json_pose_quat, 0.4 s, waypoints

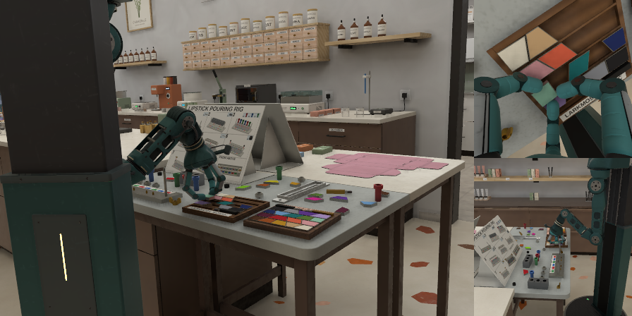R 235 -228 30, -16 -26 -95, -99 5 15, 24, tips 0 -24 137, 12 7 132, -20 11 137. Base. Camera -947 -469 362, 97 13 -18, 13 -99 -5
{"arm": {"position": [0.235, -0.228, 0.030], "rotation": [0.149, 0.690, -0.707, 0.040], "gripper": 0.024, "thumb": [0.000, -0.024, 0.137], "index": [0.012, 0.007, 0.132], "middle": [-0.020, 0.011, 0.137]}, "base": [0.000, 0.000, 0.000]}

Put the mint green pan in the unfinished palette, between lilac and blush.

{"arm": {"position": [0.235, -0.228, 0.029], "rotation": [0.150, 0.680, -0.717, 0.038], "gripper": 0.010, "thumb": [0.000, -0.017, 0.133], "middle": [-0.011, 0.007, 0.131]}}
